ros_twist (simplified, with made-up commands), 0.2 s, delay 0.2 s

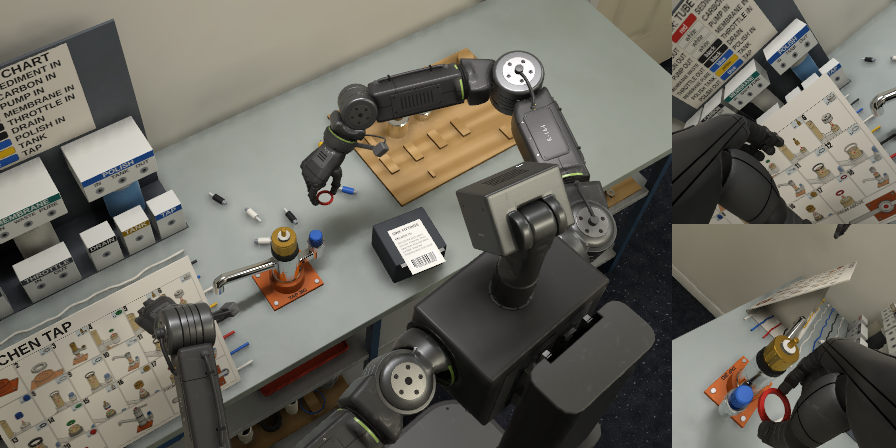R 497 2 207, -5 -1 -100, 4 100 -1, 18, tips 13 18 105, 12 60 106, 5 37 55, -8 35 49, -18 34 45. L 394 410 301, 0 0 -100, -100 0 0, 81, tips 13 10 103, 18 -89 104, 3 -90 105, -11 -90 102, -24 -88 86. Base. Camera -263 628 1597, 42 -36 -83, -65 -76 1

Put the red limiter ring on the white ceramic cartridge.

right_twist: {linear: {x: -0.004, y: 0.124, z: -0.037}, angular: {x: 0.01, y: -0.07, z: 0.10}}
right_gripper: {position: 0.003}
right_thumb: {thumb_x: 0.000, thumb_y: 0.000, thumb_z: 0.000}
right_index: {index_x: 0.000, index_y: 0.000, index_z: 0.000}
right_middle: {middle_x: 0.000, middle_y: 0.000, middle_z: 0.000}
right_ring: {ring_x: 0.000, ring_y: 0.000, ring_z: 0.000}
right_little: {little_x: 0.000, little_y: 0.000, little_z: 0.000}
left_twist: {linear: {x: 0.000, y: 0.000, z: 0.000}, angular: {x: 0.00, y: 0.00, z: 0.00}}
left_gripper: {position: 0.081}
left_thumb: {thumb_x: 0.000, thumb_y: 0.000, thumb_z: 0.000}
left_index: {index_x: 0.000, index_y: 0.000, index_z: 0.000}
left_middle: {middle_x: 0.000, middle_y: 0.000, middle_z: 0.000}
left_ring: {ring_x: 0.000, ring_y: 0.000, ring_z: 0.000}
left_little: {little_x: 0.000, little_y: 0.000, little_z: 0.000}
cmd_vel: {linear: {x: 0.000, y: 0.000}, angular: {z: 0.00}}
